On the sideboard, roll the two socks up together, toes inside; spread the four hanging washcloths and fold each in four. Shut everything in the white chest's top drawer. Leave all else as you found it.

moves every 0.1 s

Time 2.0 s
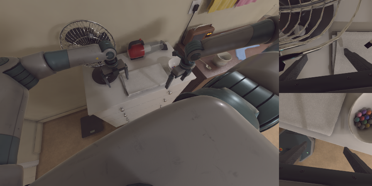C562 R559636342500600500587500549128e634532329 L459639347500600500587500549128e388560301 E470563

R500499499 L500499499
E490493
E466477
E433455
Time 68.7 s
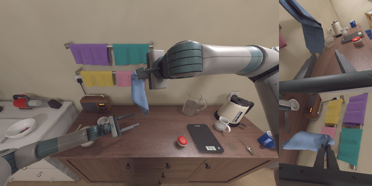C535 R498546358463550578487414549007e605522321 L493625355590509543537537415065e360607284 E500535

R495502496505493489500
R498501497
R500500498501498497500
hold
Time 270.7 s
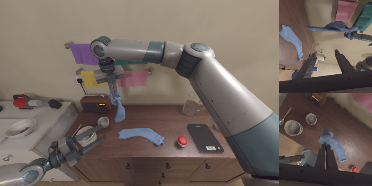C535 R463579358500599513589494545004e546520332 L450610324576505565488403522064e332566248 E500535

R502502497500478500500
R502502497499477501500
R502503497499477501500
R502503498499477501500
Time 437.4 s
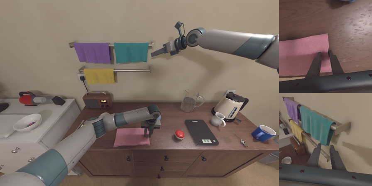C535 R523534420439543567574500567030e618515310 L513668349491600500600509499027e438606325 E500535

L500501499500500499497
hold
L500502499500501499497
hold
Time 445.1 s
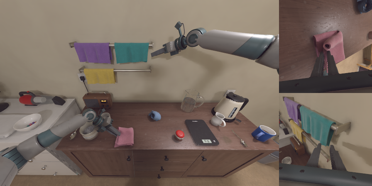C535 R523534420439543567574500567030e619516310 L459662348557582499582443499011e362608286 E500535

hold
hold
hold
L501498499500500499521
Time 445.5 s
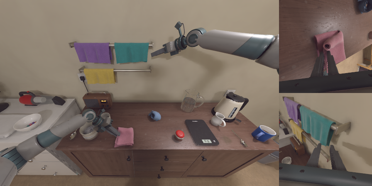C535 R523534420439543567574500567030e619516310 L459662348557582499582443499012e362608286 E500535

hold
hold
L500499499
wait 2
L495497499501500502500
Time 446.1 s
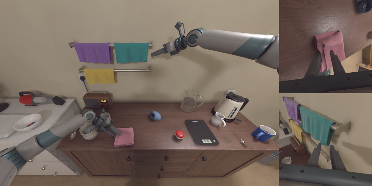C535 R523534420439543567574500567030e619516310 L458662348558581499581442499032e362608286 E500535

L489494499501500503500
L483490499501500506500
L481486499500500508500
L482481499500500512500
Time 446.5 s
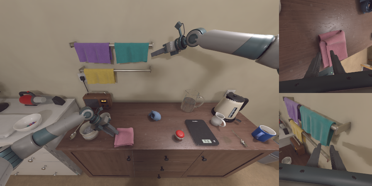C535 R523534420439543567574500567030e619516310 L453658348551586500586449499032e360604286 E500535

L487478499500500514500
L497480502500500515500
L508485503500500516500
L516490505499500516500
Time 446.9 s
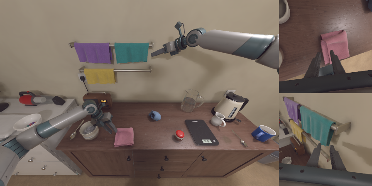C535 R523534420439543567574500567030e619516310 L452652349535594500594466499032e362600294 E500535

L521491506500500516500
L522493506500500515500
L522494506500500515500
L522497507500500514500
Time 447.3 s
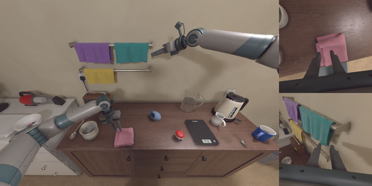C535 R523534420439543567574500567030e619515310 L460650351516599500599484499032e375599307 E500535

L523501507500500512500
L523505507500500510500
L522507507501500509500
L518505506501500507500
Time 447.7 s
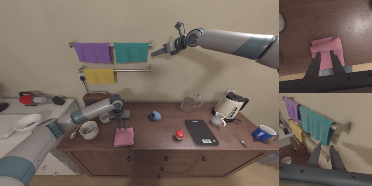C535 R523534420439543567574500567030e618515309 L468652354503600500600497499032e389598316 E500535

L514504504501500505500
L507502502500500503500
hold
L500499500
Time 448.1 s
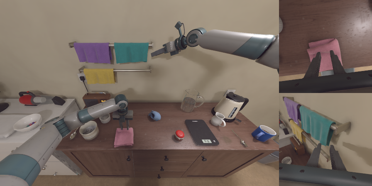C535 R523534420439543567574500567030e618515309 L471653355499600500600501499032e395599319 E500535

hold
hold
L500501497503500500538
L499503495506500500500
L499506492510500500500
